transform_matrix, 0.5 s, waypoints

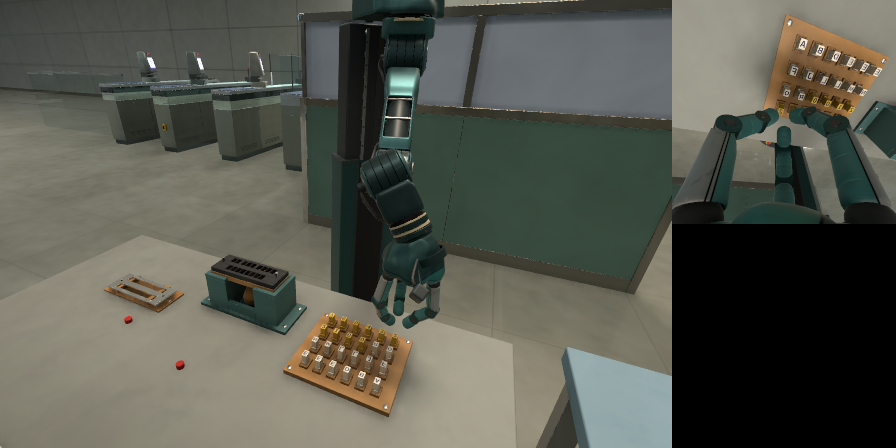R 557 -238 102, -6 -7 -100, -83 -54 9, 16, tips 0 -16 152, 14 8 153, -14 8 153. Base. Camera 938 -493 486, -85 30 -43, 33 94 2
matrix: 0.548 -0.834 -0.061 0.557 -0.836 -0.545 -0.066 -0.238 0.022 0.087 -0.996 0.102; gripper: 0.016; thumb: 0.000 -0.016 0.152; index: 0.014 0.008 0.153; middle: -0.014 0.008 0.153
base: 0.000 0.000 0.000

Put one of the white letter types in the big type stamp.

matrix: 0.284 -0.959 -0.001 0.513 -0.959 -0.284 0.001 -0.276 -0.001 0.000 -1.000 0.111
